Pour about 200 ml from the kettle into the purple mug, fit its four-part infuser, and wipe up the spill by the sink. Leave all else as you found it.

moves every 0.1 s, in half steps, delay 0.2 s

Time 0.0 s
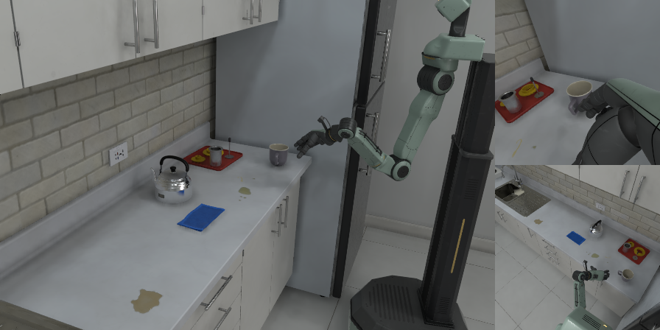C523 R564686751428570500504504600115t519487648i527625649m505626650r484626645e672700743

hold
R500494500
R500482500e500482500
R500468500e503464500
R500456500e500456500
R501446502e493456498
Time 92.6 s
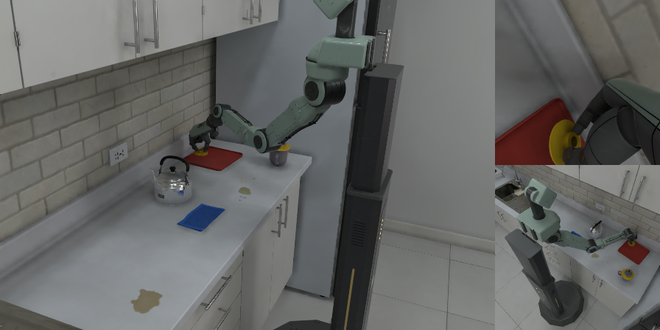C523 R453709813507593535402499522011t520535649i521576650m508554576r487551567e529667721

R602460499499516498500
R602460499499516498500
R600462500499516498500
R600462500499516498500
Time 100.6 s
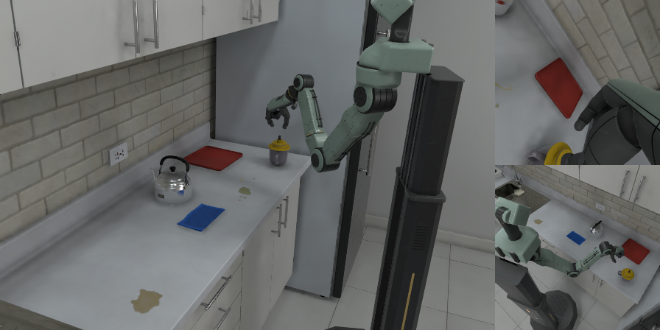C523 R541666777513594533407500537024t519526649i520586650m508553589r487548580e587676701

R495504504 B504500508
B512500517
B518500531
R496498495 B524500543
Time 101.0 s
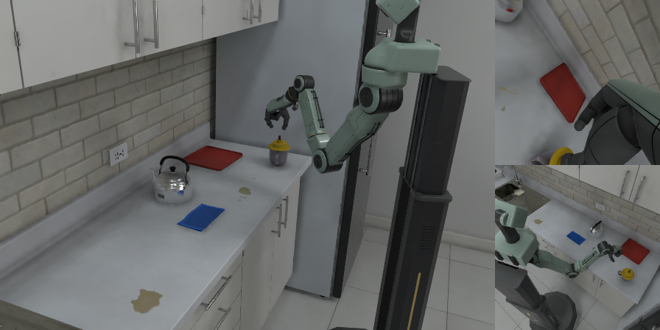C523 R536667775512594533406500534024t519526649i520586650m508553589r487548580e585676700

B528501551
B532501558
B535502561
B535502561
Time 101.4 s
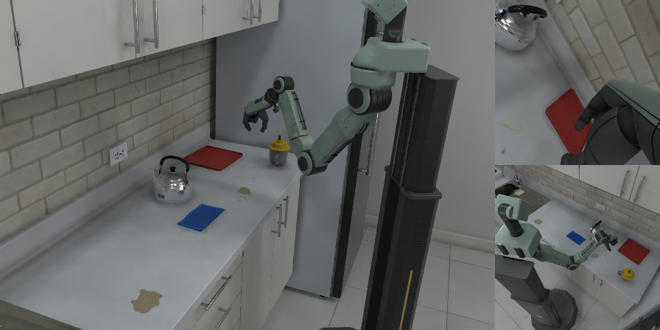C523 R506666758507594534402500520024t519526649i520586650m508553589r487548580e565676692

R498500497 B533502558
B531501553
B527501546
R504498502 B521501538
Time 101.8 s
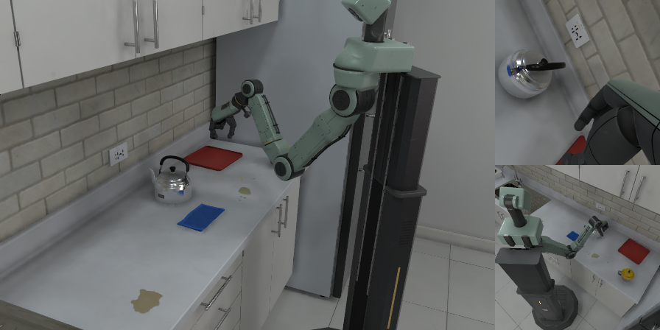C523 R472667733501594535400500503024t519526649i520586650m508553589r487548580e542676678

B515501527
R505498504 B508500513
R506498505
hold
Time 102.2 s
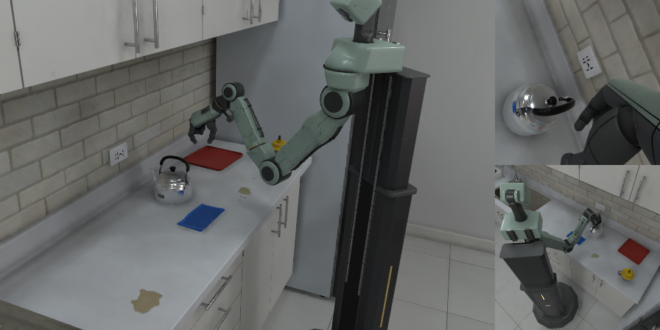C523 R458667719498593536400501494024t519526649i520586650m508553589r487548580e533676670

hold
hold
hold
hold
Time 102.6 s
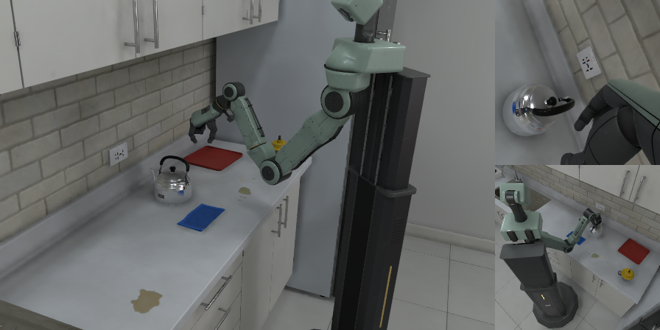C523 R459666720498594535400500494024t519526649i520586650m508553589r487548580e533676671

hold
hold
R501504492500498500500t501497500i500503500
R498512481500496500500t501494500i500506500
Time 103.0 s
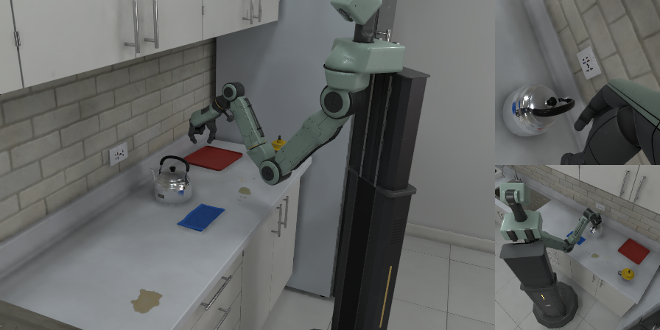C523 R459666720498594535400500494024t519526649i520586650m508553589r487548580e533676671

R499524466500492500500t501494500i500506500
R500532450500488500500t500496500
R501544434500484500500
R500552423500480500500
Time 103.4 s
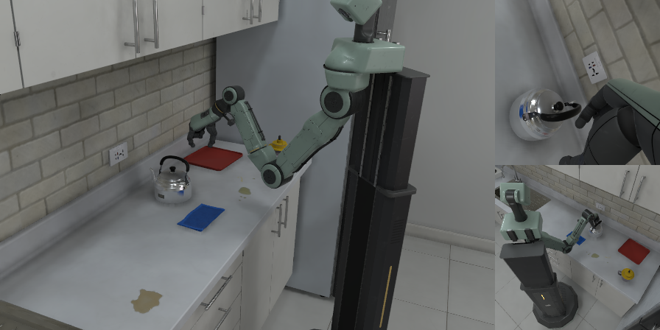C523 R459671713496594535401500488033t520521649i520592650m508553589r487548580e536680666

R500556416500478500500
R501556414497478500500
R501556414497478500500
R501556417498478501500
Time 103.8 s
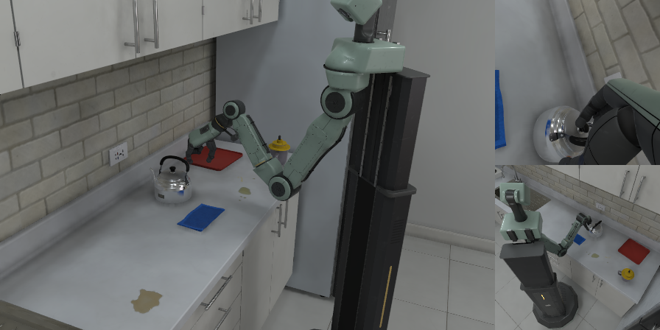C523 R459685693490594534404500471033t520520649i520592650m508553589r487548580e544687655

R501556417500478500500
R500556416499480498500
R500556416497480500500
R500554420498480501500
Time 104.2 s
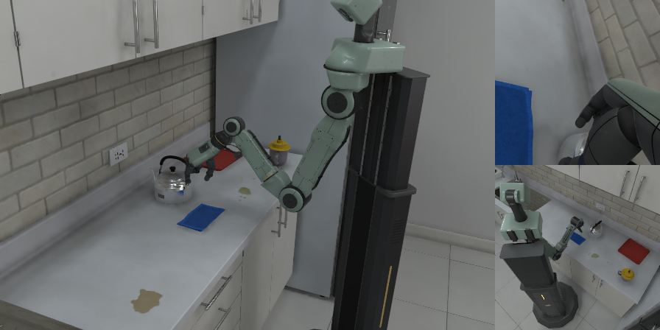C523 R458696676486594532410501457033t520520649i520592650m508553589r487548580e553692645

R502546432498480501500
R501538444497484500500
R500526463497490500500
R501516477498494501500
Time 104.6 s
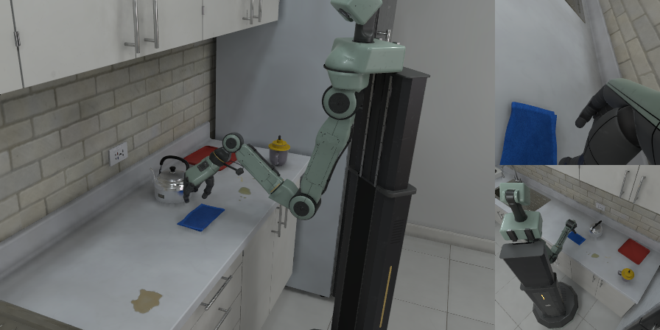C523 R458706661481594529416500445033t520520649i520592650m508553589r487548580e560695638

R499506488
hold
hold
hold
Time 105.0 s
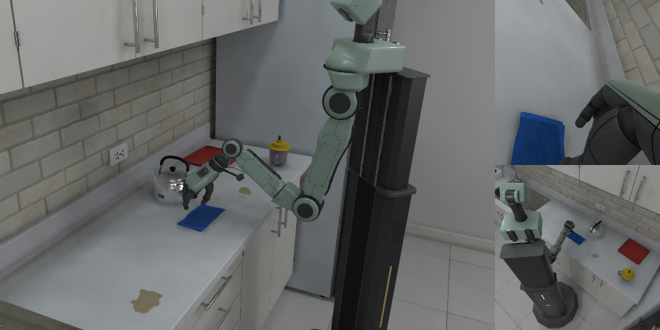C523 R458708657480594528418500443033t520520649i520592650m508553589r487548580e562695637

R500506500
R502516499
R503528498
R502538496502500499500
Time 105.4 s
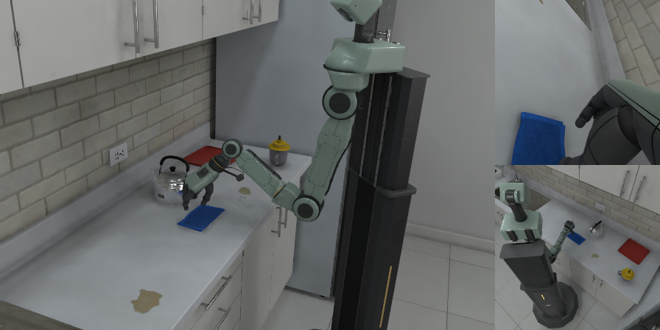C523 R458710657480594528418500443033t520520649i520592650m508553589r487548580e563695637

R500540497
R500538500
R500534500
R502530499
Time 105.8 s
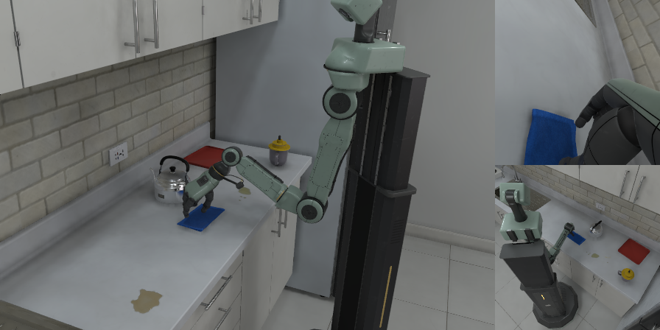C523 R458718657481594528418500443033t520520649i520592650m508553589r487548580e566696636

R502524499
R500518500
hold
hold
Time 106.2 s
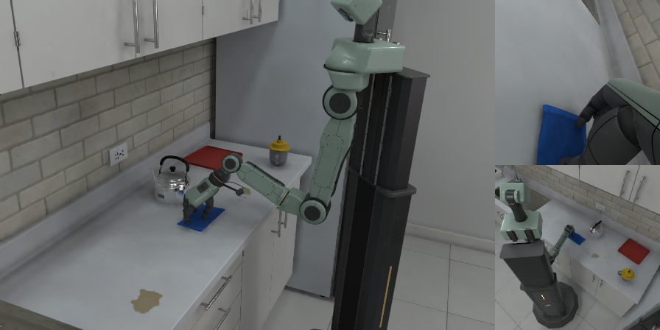C523 R458724657481594528418500443033t520520649i520592650m508553589r487548580e568696635

Rt500503500i500498500
Rt500507500i500494500
R500502500t500510500i500491500
Rt500511500i501489500
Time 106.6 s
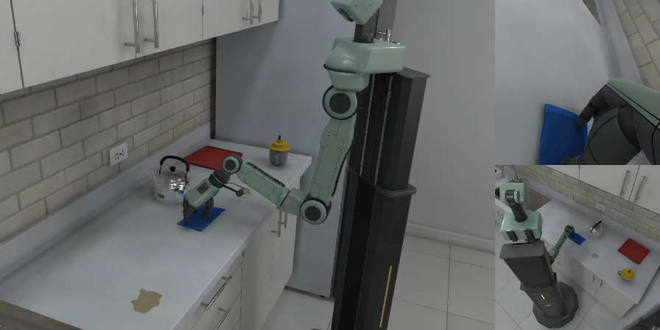C523 R458724657481594528418500443030t519522649i520591650m508553589r487548580e568696635

Rt501506499i501493499
Rt502521494i503477494m500500497r500501497
Rt504535488i506465487m500500496r500500496
Rt504535486i507466485
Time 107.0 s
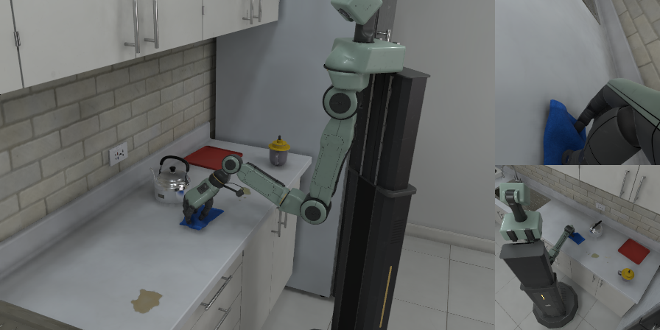C523 R458724657481594528418500443001t520541646i522570647m508553587r487549578e568696635

Rt503527488i505475488m500500496r500500497
Rt503527488i505474488m500500496r500500497
Rt503528488m500500496r500500497
Rt504529487i506471486m500500496r500500497
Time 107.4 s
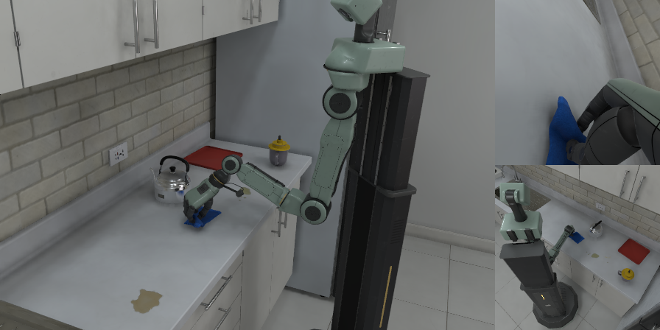C523 R459724657481594528418500443000t521545645i522568647m508553583r487549574e568696635

Rt504530486i506470485m500500496r500501497
Rt504531486i506469485r500501497
Rm500501497r500501497
Rt504532485i506468484
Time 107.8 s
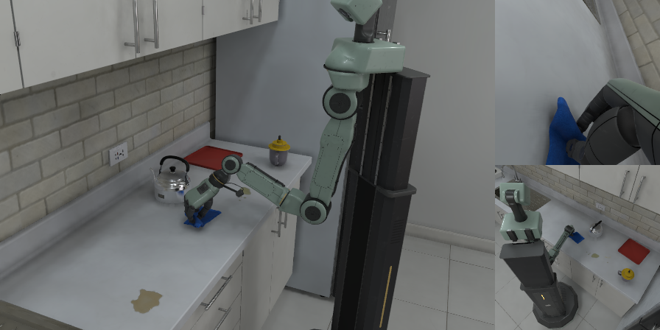C523 R458724657481594528418500443000t520546646i522567648m508553578r487549571e568696635

Rt504533485m500501498r500501498
Ri506467483r500502499
hold
Rt504534484i506466482
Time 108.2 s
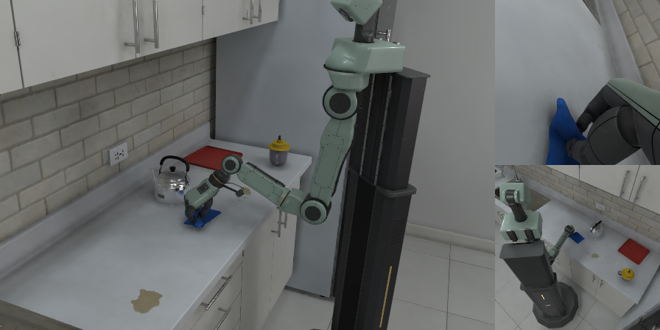C523 R458724657481594528418500443000t521546646i523567648m508554576r487551568e568696635

R501496502
R501486502
R501466504
R503446508t504535483
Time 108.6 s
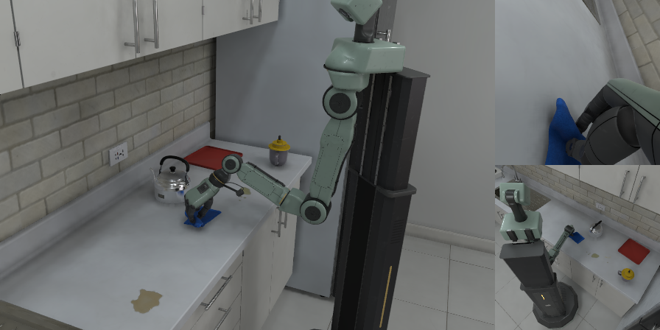C523 R459722657481594528418500443000t521546647i523567649m508554576r487552568e568696635

R504426509
R503410510
R504402509
R504400505
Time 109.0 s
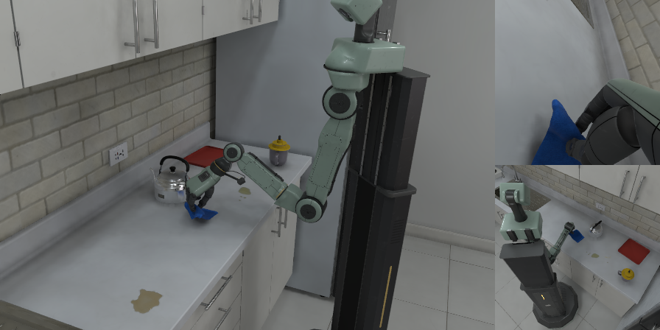C523 R460707659480594528418500443000t521546647i523567649m508554576r487552568e562695638

R497414480499498498500
R491434447499494498500
R485460419500492500500
R481484404500490500500
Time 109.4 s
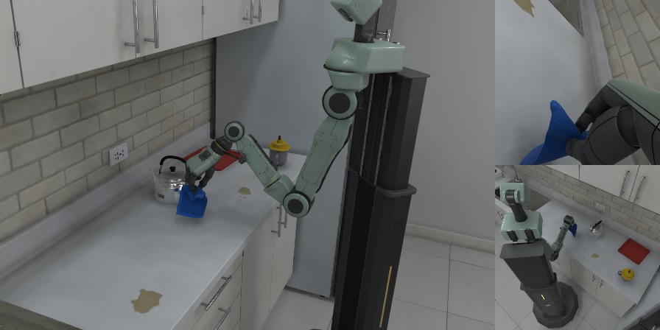C523 R459688654480594528419500441000t521546647i523567649m508554576r487552568e551692640

R480498400499490498500
R480500400500492500500
R479500401500490500500
R479500401498490501500
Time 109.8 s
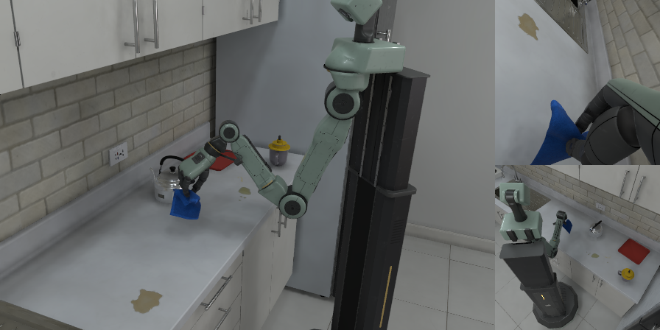C523 R455686633479594527423501436000t521546647i522567649m508554576r487552568e548692634

R480500400498490501500
R482500402498490501500
R482500402498490501500
R480500400497490500500
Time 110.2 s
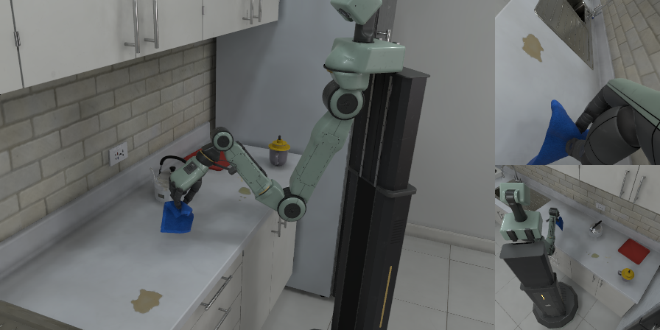C523 R450686611477594525428501431000t521546647i522567649m508554576r487552568e544690627

R479500401498490501500
R479498401498490501500i507465481
R480500403500490500500
R481500404498490501500
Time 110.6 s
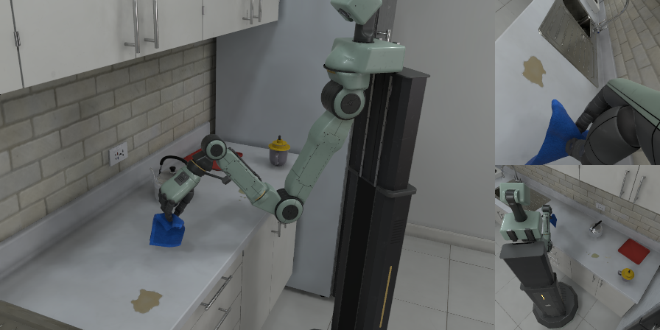C523 R445687589475594523433500426000t521546647i522568649m508554576r487552568e539687619

R484500415498492501500
R486498428498494501500
R489498448498494501500
R493500468
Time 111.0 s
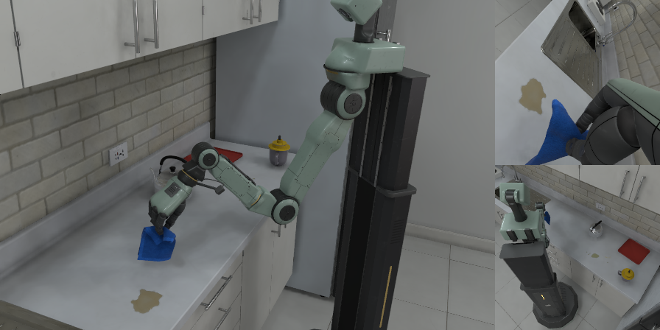C523 R442687569474594522437501422000t521546647i522567649m508554576r487552568e534684610

R498500487
hold
R500500500
hold
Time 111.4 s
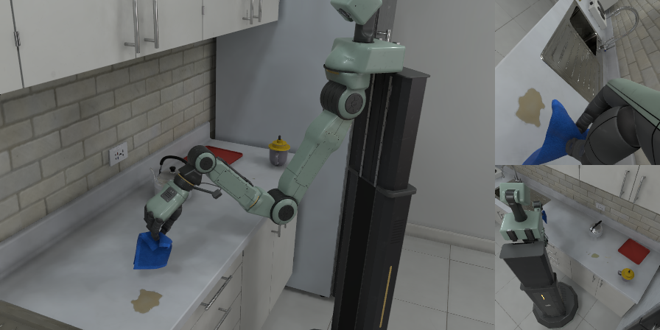C523 R441686565473594521438500421000t521546647i522568649m508554576r487552568e533683608

R500500500
hold
hold
R499506496
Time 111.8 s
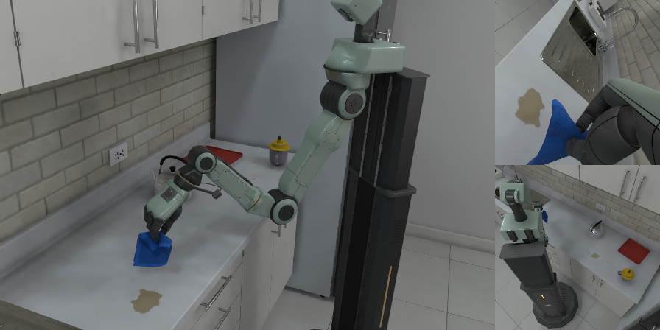C523 R441687565473594521438500421000t521546647i522568649m508554576r487552568e533683609

R497516490
R495534476
R493554460
R491562452500498500500
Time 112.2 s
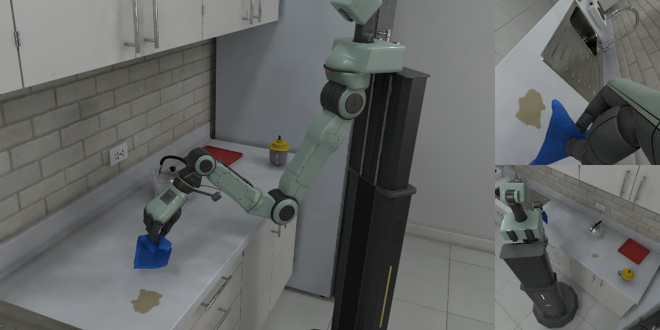C523 R440690562473594521438500421000t521546647i522568649m508554576r487552568e534683608

R492562446
R492560446
R493558443
R493558443
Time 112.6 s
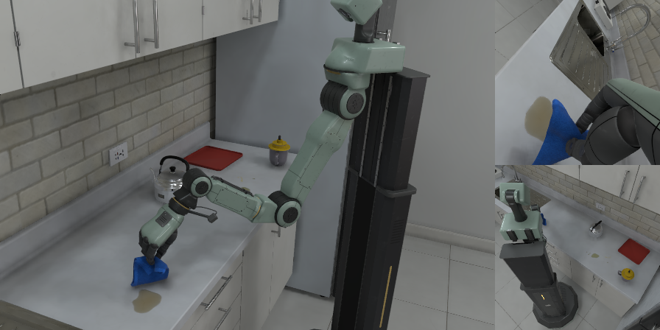C523 R438704551474594521439501421000t521546647i522568649m508554576r487552568e536683605

R493558443
R492554446
R492548446
R494538445
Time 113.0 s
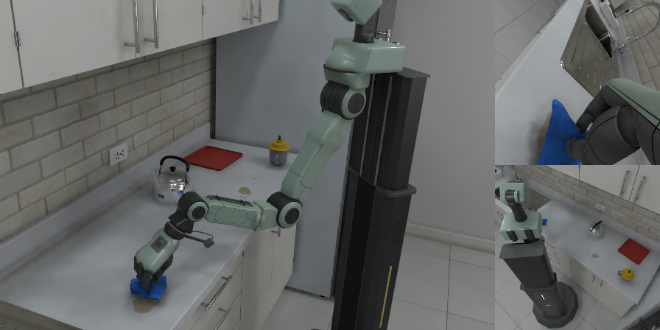C523 R436717539474594521439501421000t521546647i522568649m508554576r487552568e535681600

R493524443
R492510439
R492504439
R492502436
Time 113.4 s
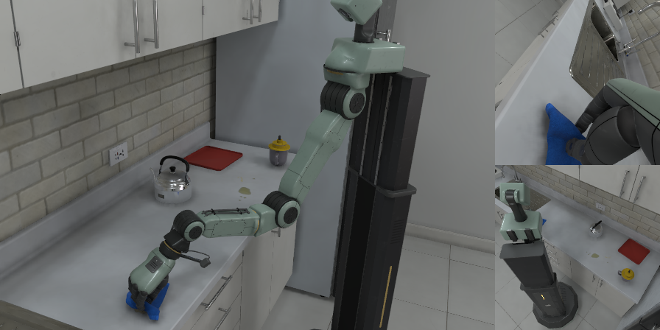C523 R435723526473594521439501421000t521546647i522567649m508554576r487552568e532677593

R491500437
R488500437
R484500442
R483500473
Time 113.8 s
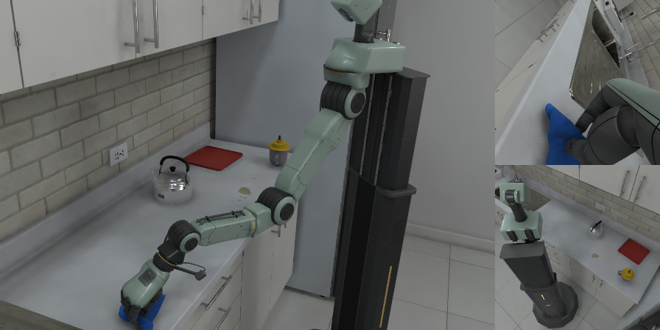C523 R432723512473594521439501421000t521546647i522567649m508554576r487552568e527668584

R484500519
R492500553
R502500566
R506500568
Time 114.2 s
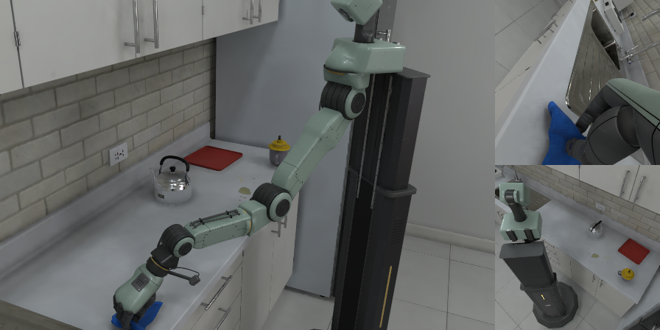C523 R430723513473594521439500421000t521546647i522568649m508554576r487552568e525667584

R509502566
R509502566
R509502566
R508502568
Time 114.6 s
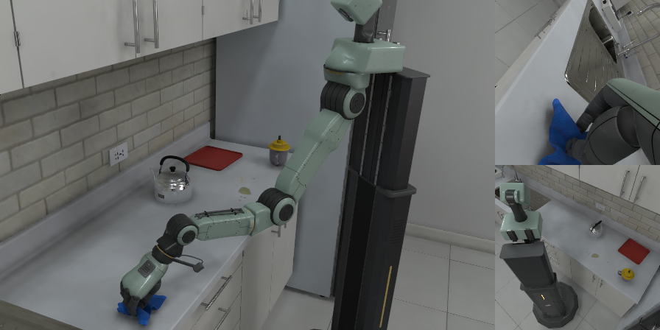C523 R431723529473594520439499421000t521546647i522568649m508554576r487552568e530676594

R509500566
R509500566
R511502564
R511502564
